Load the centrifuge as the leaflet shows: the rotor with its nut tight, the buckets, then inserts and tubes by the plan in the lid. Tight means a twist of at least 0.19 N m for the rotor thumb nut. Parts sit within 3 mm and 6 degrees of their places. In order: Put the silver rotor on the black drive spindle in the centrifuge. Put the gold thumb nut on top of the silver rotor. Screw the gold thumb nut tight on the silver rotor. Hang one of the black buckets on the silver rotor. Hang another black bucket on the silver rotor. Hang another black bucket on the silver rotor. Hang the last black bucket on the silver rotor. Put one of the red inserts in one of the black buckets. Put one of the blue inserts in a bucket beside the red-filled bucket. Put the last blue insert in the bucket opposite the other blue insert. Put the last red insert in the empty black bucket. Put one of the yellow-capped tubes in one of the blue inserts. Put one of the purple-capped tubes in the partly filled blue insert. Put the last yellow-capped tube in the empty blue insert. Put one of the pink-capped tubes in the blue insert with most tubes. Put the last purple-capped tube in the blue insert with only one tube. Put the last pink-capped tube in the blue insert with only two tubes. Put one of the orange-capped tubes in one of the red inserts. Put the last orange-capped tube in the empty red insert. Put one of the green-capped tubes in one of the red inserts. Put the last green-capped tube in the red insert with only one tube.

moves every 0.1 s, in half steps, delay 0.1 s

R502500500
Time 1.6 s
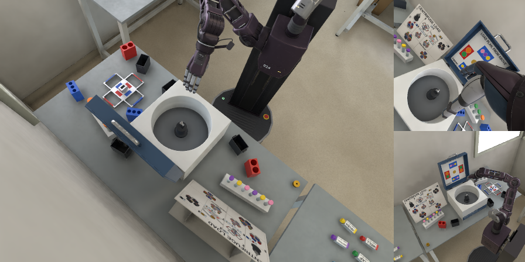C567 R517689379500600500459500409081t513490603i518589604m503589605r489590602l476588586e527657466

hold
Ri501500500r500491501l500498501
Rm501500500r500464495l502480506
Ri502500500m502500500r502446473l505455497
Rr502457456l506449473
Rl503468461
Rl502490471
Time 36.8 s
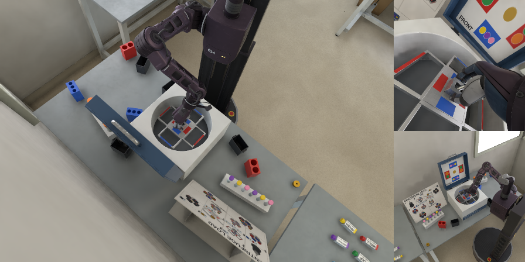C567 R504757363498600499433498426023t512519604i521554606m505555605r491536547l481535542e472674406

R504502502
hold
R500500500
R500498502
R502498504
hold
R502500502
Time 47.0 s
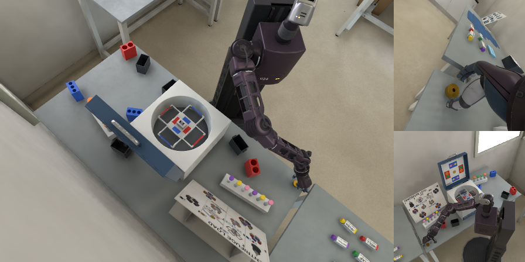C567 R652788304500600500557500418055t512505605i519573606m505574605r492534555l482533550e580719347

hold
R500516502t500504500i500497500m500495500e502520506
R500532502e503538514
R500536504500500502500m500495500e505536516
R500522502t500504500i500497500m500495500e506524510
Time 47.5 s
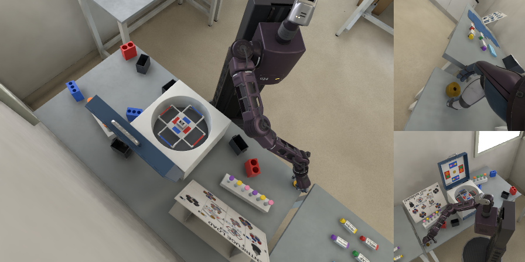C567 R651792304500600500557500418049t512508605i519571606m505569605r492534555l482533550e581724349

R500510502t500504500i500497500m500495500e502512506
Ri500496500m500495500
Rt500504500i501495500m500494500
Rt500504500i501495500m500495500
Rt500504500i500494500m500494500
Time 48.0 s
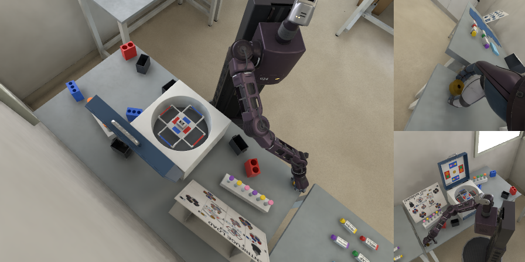C567 R651794304500600500557500418038t512513605i520565606m505562606r492534555l482533550e581725350

Rt500505500i500493500m500499500
Rt500505500i500493500
Rt500502500i500493500
Rt500502499i500497499m500498499
Rt501509498i499495498m500495498r500500499
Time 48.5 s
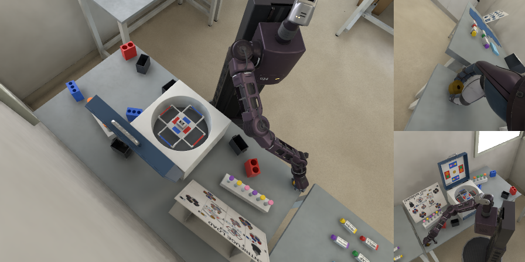C567 R651794304500600500557500418029t512517605i520558606m505560606r492534555l482533550e581725350

R502496502t502516496i499492497m500492497r500500497l501500498
R502490502t502520495i498490497m500492497e496502500
R502478502t502516496i499492498m500494498e488504499
R500472502t501513497i499493498m500495499r500500498l501500498e484506499
R500466502r500500498e484504497
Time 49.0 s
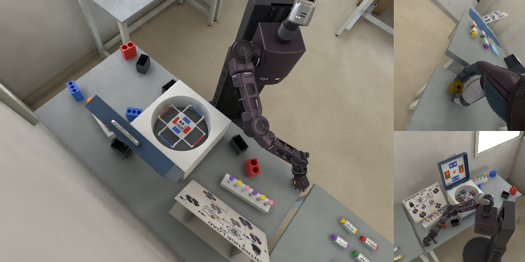C567 R651792304500600500557500418026t512519604i520557605m505557604r492534553l482533548e580726350

R500466502t502515497i499492498r500500498l500500498e486502497
R500472500t502516496i498491498m499493498r500500498l500500498e490500498
R500480500t502518495i498490497m499492497r500500498
Rr500500498l500501498
Rr500501498
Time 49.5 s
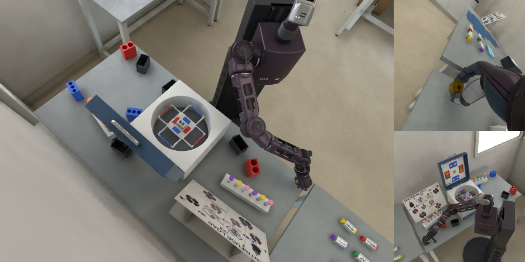C567 R651786304499600500557500418026t512519604i520557605m505557605r492533550l482533545e577726349

hold
hold
R498488504500498500500
R492480506
R477468511500496500500r500501499l500501499
R457462518500492500500
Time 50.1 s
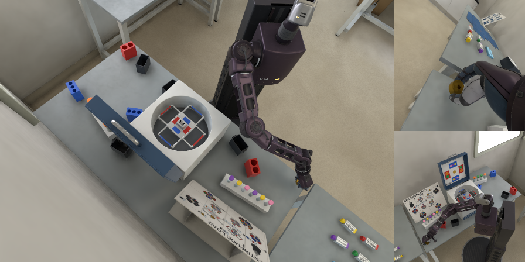C567 R650783304500600500558500418025t512519604i520557605m505557605r492534548l482534544e574724348

R435454527500488500500
R414450534500484500500
R402450539500482500500e380468494
R396452543502482500500e376464504
R394452545502482500500e381462512
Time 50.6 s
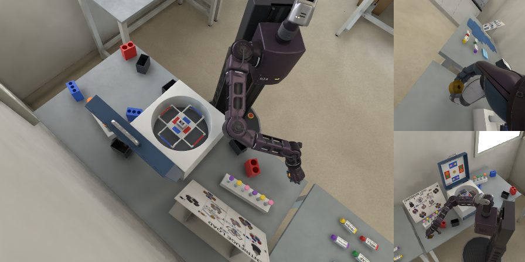C567 R632772311500600499567499425025t512519604i520557605m505557605r492535547l482535543e548718346

R394454545502484502500e385464523
R394454545502484502500e384462533
R394454547502484500500e386458543
R392456547502482500500
R394456547502484500500
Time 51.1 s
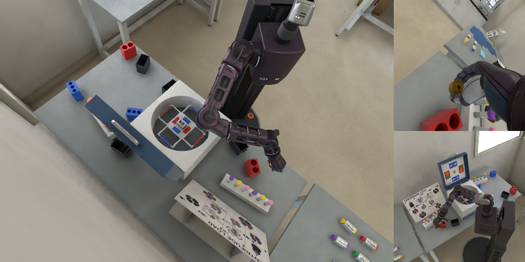C567 R606761322500600499576499435025t512519604i520557605m505557605r492535547l482535543e520709354

R394458547500484502500
R394458547500484502500
R392460547502484502500
R392462547502484500500
R392464549502486500500
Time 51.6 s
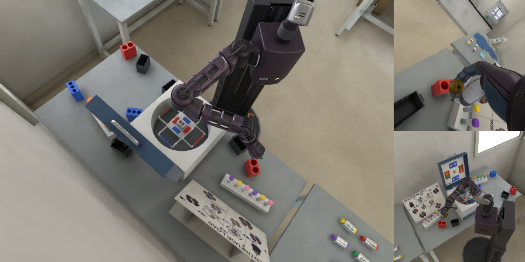C567 R579752333500600499584500446025t512519604i520557605m505557605r492535547l482535543e497701375

R392466549500486500500
R392468547500484500500
R388470547502484500500
R388474547502484502500
R388478547502484502500
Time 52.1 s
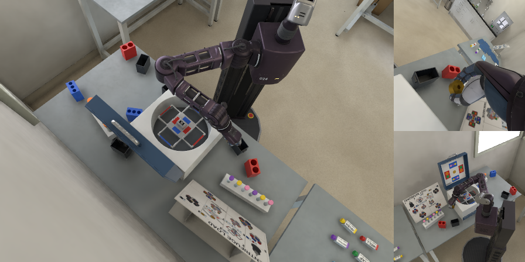C567 R553744344500600499590499456025t512519604i520557605m505557605r492535547l482535543e485697403

R386482547500482500500
R388486547500482500500
R386490547502482500500e498500578
R390494545502482500500e501504564
R396500541502482500500
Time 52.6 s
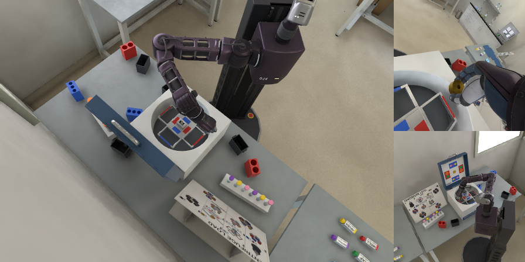C567 R525741355500600499595499470025t512519604i520557605m505557605r492535547l482535543e484696425

R410506536500484502500
R427510529500488502500e505484522
R443510521502490502500e502482510
R463510514e502482504
R480510507500496502500e500492498
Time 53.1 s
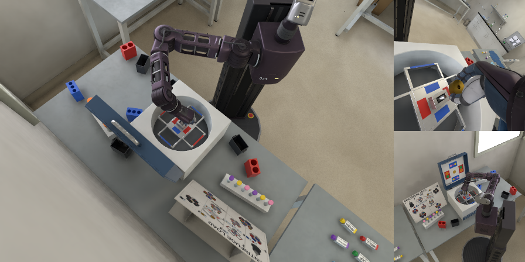C567 R506742363500600499598499481025t512519604i520557605m505557605r492535547l482535543e484693430

R492508504500498500500e500496498
Re500496498
hold
hold
hold
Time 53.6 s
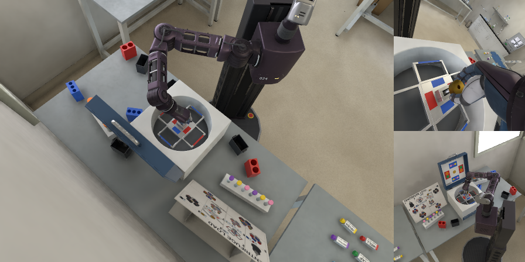C567 R504744364501600499598499482025t512519604i520557605m505557605r492535547l482535543e484692430

hold
R504498498
hold
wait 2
Rt501517495i499489497m501492497r499501499
R502502500500500502500
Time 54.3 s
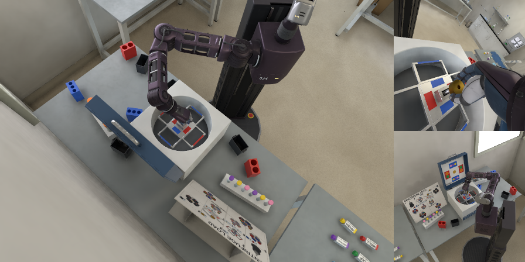C567 R504744363500600499598499482025t512519604i520557605m505557605r492535547l482535543e484692430

R502506502
R502508502e502490504
R502510500e500490498
R502512500500500502500e500492498
R502510498
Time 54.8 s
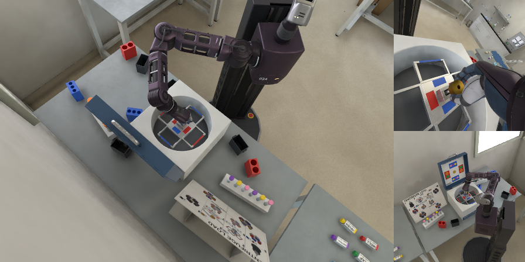C567 R504746364499600499598500482025t511519604i521557605m506557605r491536547l482535543e484691430

R502512500
R502512500t503518496
R502512500
R502512500
R502510500
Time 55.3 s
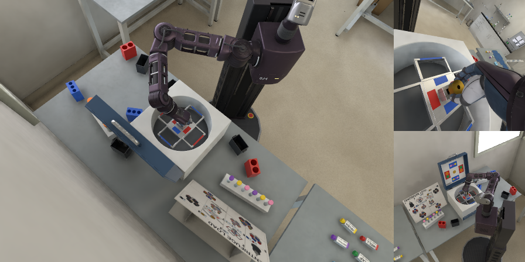C567 R504749364499600499598501482025t512519604i521557605m506557605r491536547l482535543e484691430

R502510500
R502498500
hold
hold
hold
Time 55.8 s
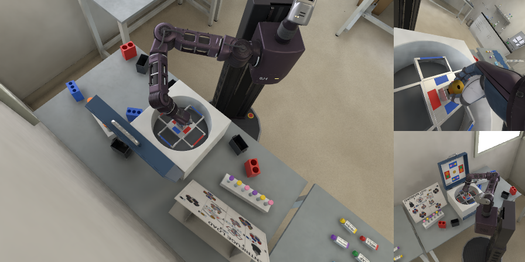C567 R505749364499600499598501482025t512519604i521557605m506557604r491536547l482535543e484691429

Rt504518495
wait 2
R498500500500508498500
R498500502502520498500
R498500502502548498500
R498500502502578500500
R498500502500602500500
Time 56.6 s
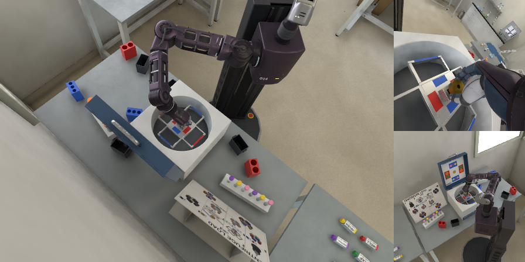C567 R504750364500600500589500455025t512520604i521557605m506558605r491536547l482535543e486688435

R498500502500610500500
R500500502500598500500
R500498502500580500500
R500498502498564500500
R502500502498558500500e516440493
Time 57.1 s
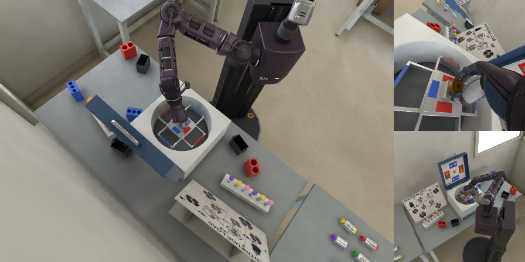C567 R504750364500600500535500406025t513520604i521558605m506558605r491536547l482535543e491675443

R502498502500542500500t503516496i497487497m499491497
R504498500500522500500
hold
hold
hold
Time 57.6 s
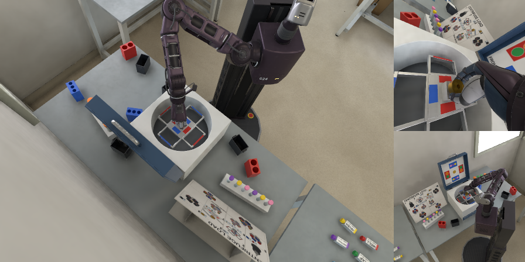C567 R504749364500600500517500401025t514520604i520558606m505557605r491536547l482535543e492670442

R502500502t501512497i498491497m500494498
Rt500503500i500497500m500498500
Rt500499500i500501500m500501500
Rt500497500i500503500m500503500
Rt500495500i500506500m500505500
Ri499506499m500505500r500500501l501498502
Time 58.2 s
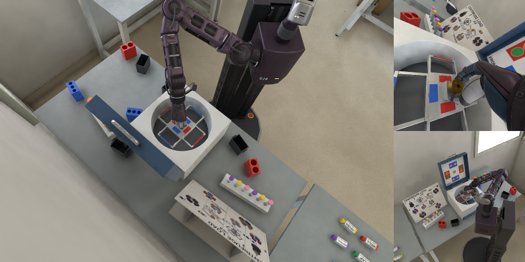C567 R504749364500600500517500401032t514517604i520562606m505561605r491536547l482535543e492670442

Rt499498500i499503499m500504500r500498505l500498505
Rm500502500r500499504l500499503
Ri500499500r500499506l500500502
Rl501500501
R504498498r500499504
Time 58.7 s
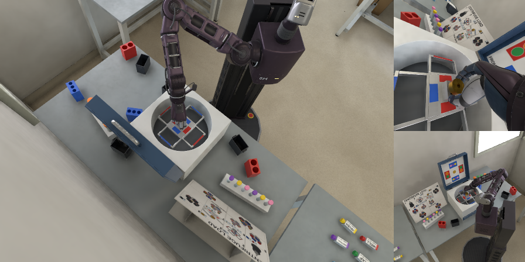C567 R504749364500600500517500401037t513515604i520565605m505564605r491534553l482533547e492670442

Rr500500502l500500501
R506498496l500500501
R516500491500496500500l500500501
R527500481500490500500l501500501
R527500475500486500500l500500501
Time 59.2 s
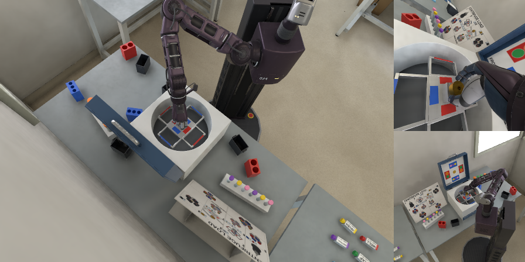C567 R506749363500600500519500402039t512513605i520564605m505564605r491534555l482533548e491671441

R521498473500486500500l500500502
R515498471500486500500
R509500472500486500500t500509500
R501500472500486500500t497512499
R493500474498486502500t495514499
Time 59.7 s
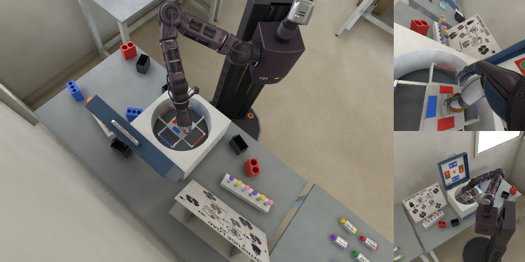C567 R509749358501600501530501405045t520507605i520564605m505564605r491534555l482533550e489674436

R485500477498486502500t491515499
R477500485500486502500t488513499
R472504495500486500500t485506499
R476504505500486500500t486497500
R483502515500486500500t490492501
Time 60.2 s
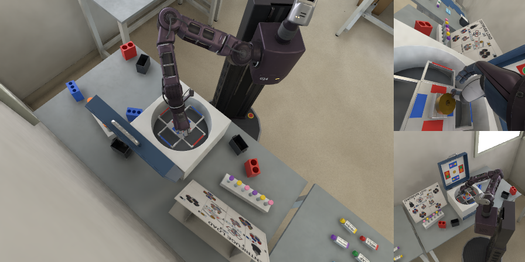C567 R505749355500600500540500409024t511528602i520564605m505564605r491534555l482533550e488678435

R491500522500486500500t494489501
R499500524500486500500t500490501
R503500522500486500500t504492501
R511500521500486500500t506493501
R517500519500486500500t507495501
